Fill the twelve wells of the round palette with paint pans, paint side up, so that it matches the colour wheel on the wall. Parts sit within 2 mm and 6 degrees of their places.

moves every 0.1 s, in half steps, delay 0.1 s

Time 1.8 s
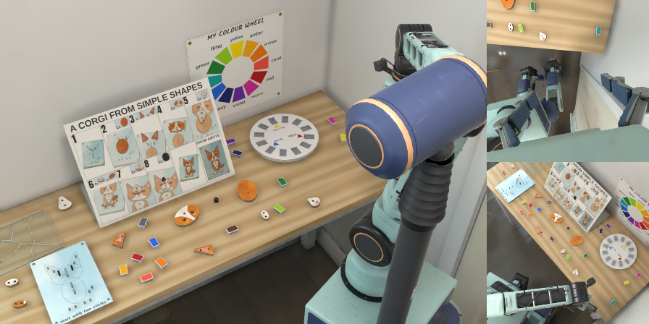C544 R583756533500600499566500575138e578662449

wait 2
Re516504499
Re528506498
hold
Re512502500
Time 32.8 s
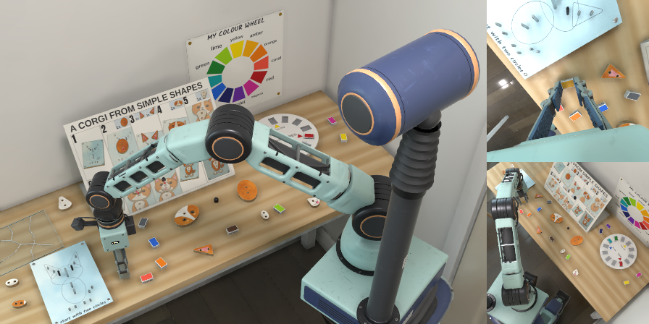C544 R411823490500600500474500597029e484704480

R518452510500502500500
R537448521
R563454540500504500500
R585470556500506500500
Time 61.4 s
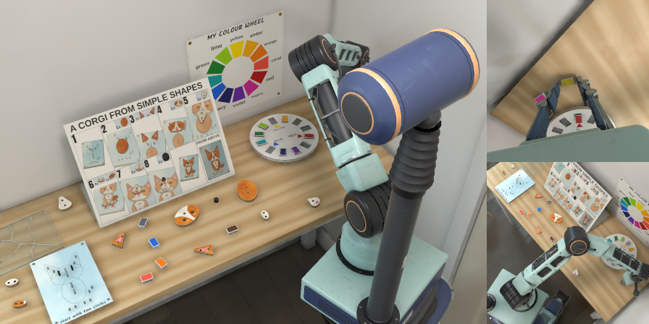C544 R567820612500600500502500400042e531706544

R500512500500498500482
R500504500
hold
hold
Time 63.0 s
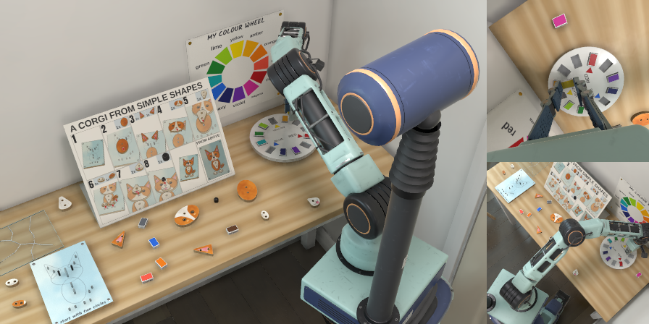C544 R524811627501600499533499406029e519714542

R443522522502486502500
R468520513
R487514507500498502500
R496508503500498502500
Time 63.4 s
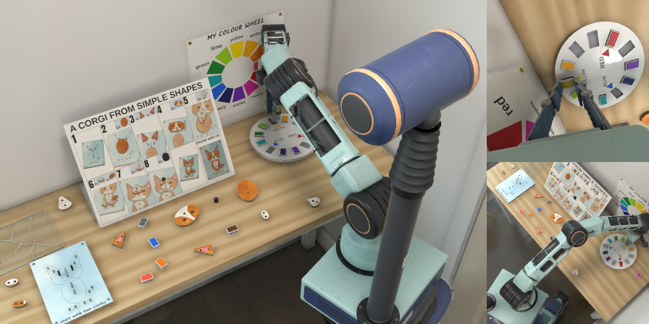C544 R513816631501600500541499409029e517722545

R500504500
hold
hold
hold
R502504498
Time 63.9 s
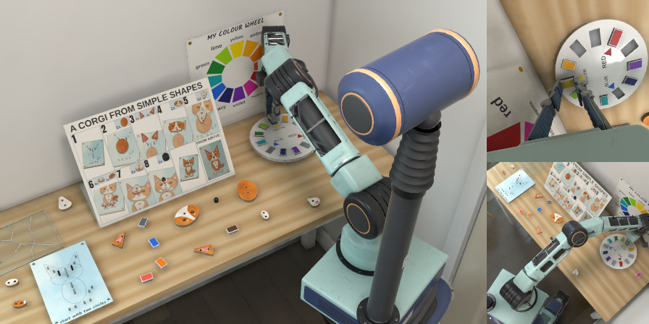C544 R513816631500600500542500409029e517723546

R501508494
R501510496
R500510498
R500512500
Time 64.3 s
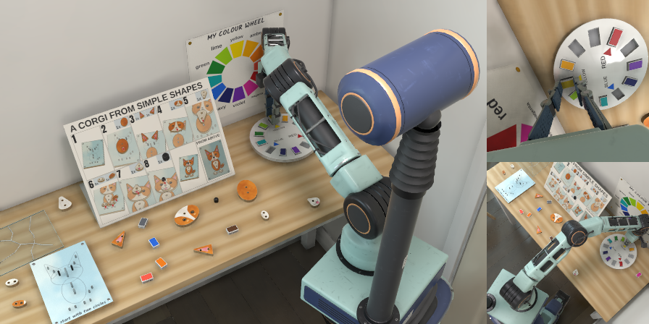C544 R513818630500600500542500409029e516723545

R500512500
R500508500
hold
hold
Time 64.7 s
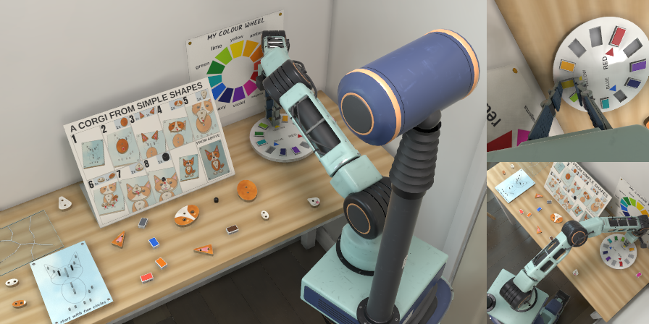C544 R513820630501600500542500409029e516724546

R500502500500500500510
R500502500500500500508
hold
hold
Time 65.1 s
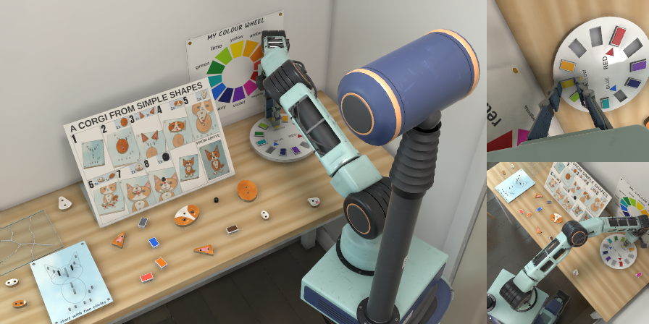C544 R513820630500600500542500409037e516724546

R502500500
R502488500
R504474499
R516462501
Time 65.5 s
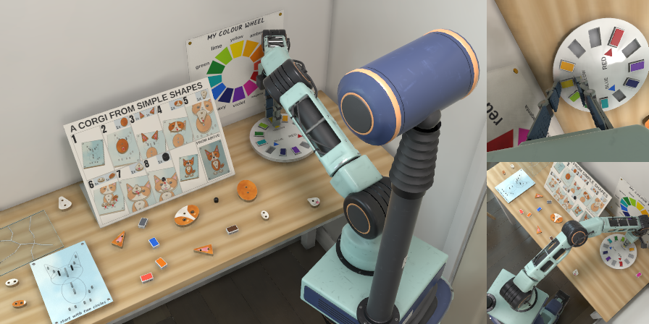C544 R513819630501600500542500409037e516723545

R539460502500500500517
R568466504
R593478505
R603490505500502500500
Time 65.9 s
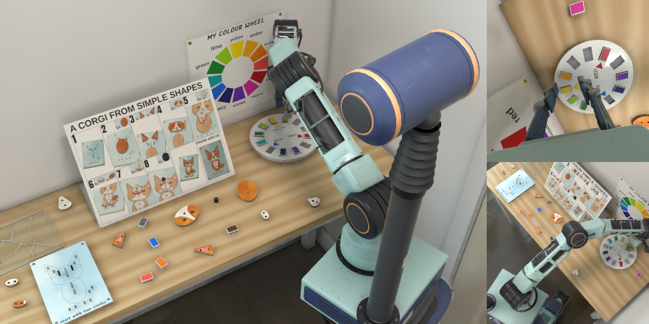C544 R524810630500600500542500409054e520717545

R603498505e537488513
R603502505e538496517
R601508506500502500500e541502518
R591514506
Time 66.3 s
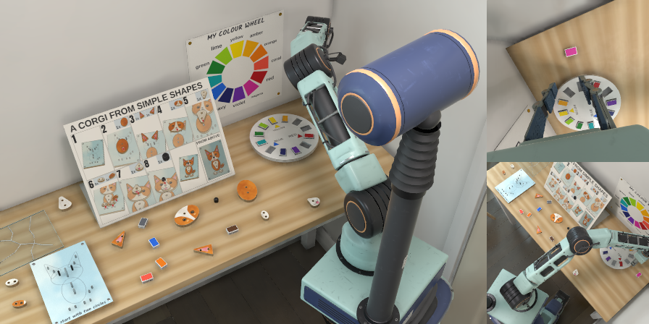C544 R546810631500600500541500409054e528714548

R576518503
R551518502
R527516501
R511510502
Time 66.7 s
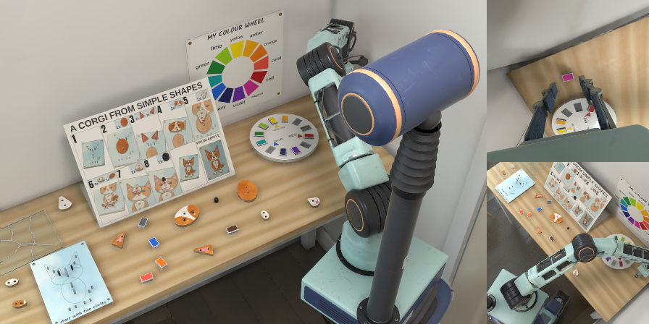C544 R560814632500600500540500408054e536715551

R502504502
hold
hold
hold
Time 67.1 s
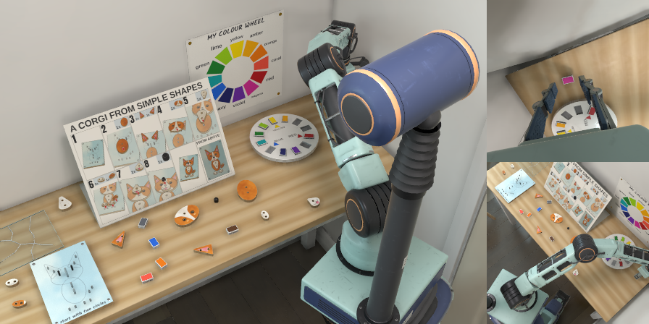C544 R561815632500600500540500408054e537716551

R500514500500500500488
R498528498
R498536498500502500500
R498532500
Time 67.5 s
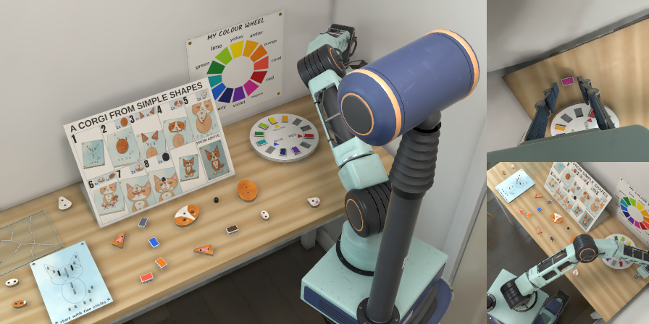C544 R561819632500600500540500408043e536718552

R500522500
R500512500500500500482
hold
hold
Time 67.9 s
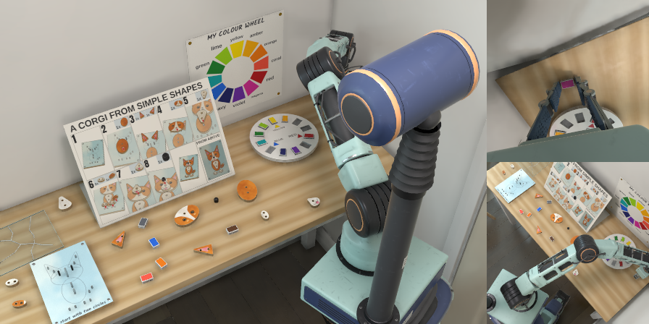C544 R560823632500600500540500408031e536720553

hold
R500482500
R498464498500498500500
R489450486498490500500
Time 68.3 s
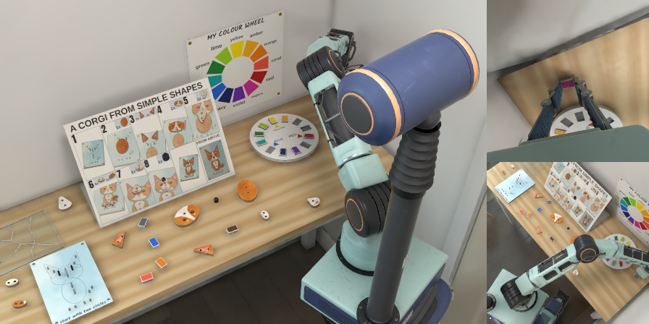C544 R560820632500600500540500408029e536719553

R477448470498480498500
R458456445500470498500
R444470426500464500500
R438490415498462500500e455438440
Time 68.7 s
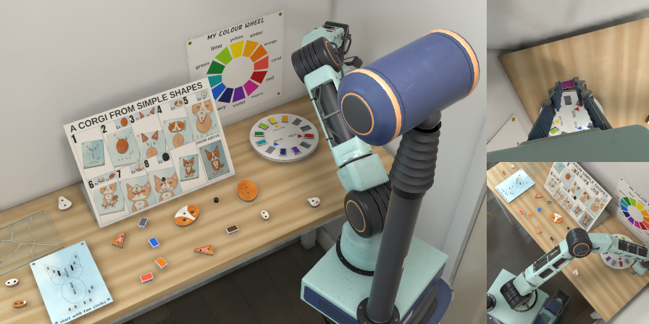C544 R554811623500600501555501416029e532708546

R436506417498462498500
R442518426498464498500
R452522434498466498500
R468522455498476500500
